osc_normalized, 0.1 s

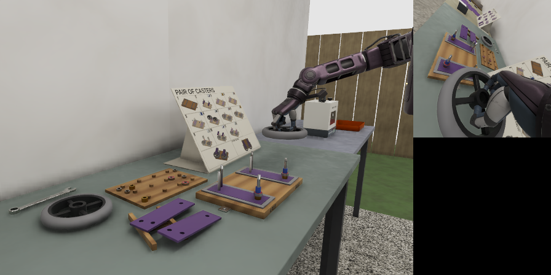R 445 -267 128, 0 -1 -100, 54 84 0, 19, tips 14 17 91, 15 59 92, 6 38 53, -9 35 47, -18 35 43. Base. Camera 117 642 307, 56 -80 -21, -82 -58 1

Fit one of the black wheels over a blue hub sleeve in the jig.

[-0.051, 0.119, 0.001, 0.006, 0.004, -0.039, 0.90, 0.000, 0.000, 0.000, 0.000, 0.000, 0.000, 0.000, 0.000, 0.000, 0.000, 0.000, 0.000, 0.000, 0.000, 0.000, 0.000, 0.000, 0.000]
